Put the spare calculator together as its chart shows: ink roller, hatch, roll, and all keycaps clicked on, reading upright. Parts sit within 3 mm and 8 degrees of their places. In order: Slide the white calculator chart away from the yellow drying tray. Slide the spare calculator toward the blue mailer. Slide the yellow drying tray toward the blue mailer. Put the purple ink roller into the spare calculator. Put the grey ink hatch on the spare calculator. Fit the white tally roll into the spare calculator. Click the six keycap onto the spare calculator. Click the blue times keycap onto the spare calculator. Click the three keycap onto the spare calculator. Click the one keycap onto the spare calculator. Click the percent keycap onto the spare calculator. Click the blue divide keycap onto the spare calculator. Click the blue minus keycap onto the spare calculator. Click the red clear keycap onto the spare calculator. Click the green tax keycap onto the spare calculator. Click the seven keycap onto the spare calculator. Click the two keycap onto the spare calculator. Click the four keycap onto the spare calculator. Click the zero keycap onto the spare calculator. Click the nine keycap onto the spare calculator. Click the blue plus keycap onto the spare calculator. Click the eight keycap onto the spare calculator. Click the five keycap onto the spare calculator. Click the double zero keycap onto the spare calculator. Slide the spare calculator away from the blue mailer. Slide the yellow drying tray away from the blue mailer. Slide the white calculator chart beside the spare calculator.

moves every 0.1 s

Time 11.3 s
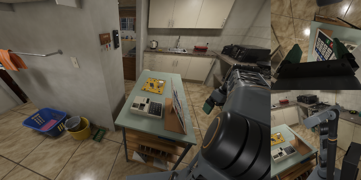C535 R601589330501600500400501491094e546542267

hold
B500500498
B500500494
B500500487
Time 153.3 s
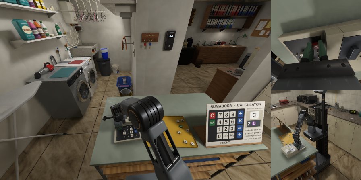C535 R471665358499600500485500599018e510563304

hold
hold
R500498500500500500510
R500498500500500500505
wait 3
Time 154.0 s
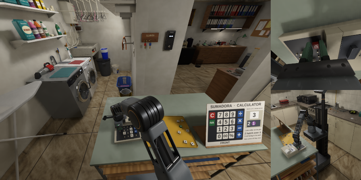C535 R471664358499600500485500599023e510562304

hold
R500498500
R500494500
R507488501500502500500
R520482502500507500500
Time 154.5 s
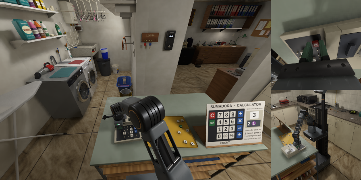C535 R472661358499600500486500599023e511561303

R538480503500515500500
R556483504500522500500
R567489505500526500500
R570494505500528499500
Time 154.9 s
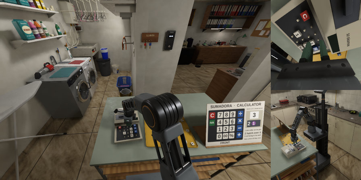C535 R493654360498600501516500599023e522554299

R570497505499528499500
R570499505500528499500
R571501505500528499500
R571502505500528499500
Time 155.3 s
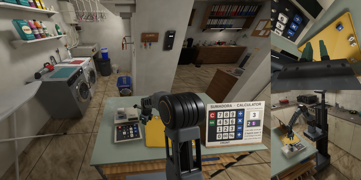C535 R523654362499600501555500584023e534551297

R571504505500528499500
R571506505499528499500
R571507505499528499500
R571509506500528499500
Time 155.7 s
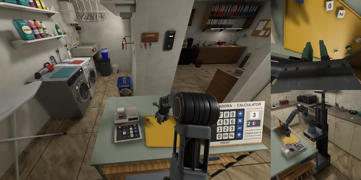C535 R554656364499600500584501555023e545552300

R570511506500527499500
R569514505500527499500
R564517505500525499500
R556519504500522500500
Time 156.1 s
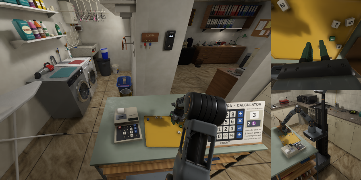C535 R583661366500600500598500518023e558558305

R541520503500516500500
R524518502500509499500
R510512501500504499500
R503506501
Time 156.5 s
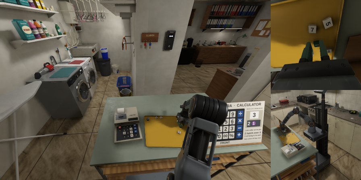C535 R594668367499600500600501502023e565564309

hold
hold
hold
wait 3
R500504499
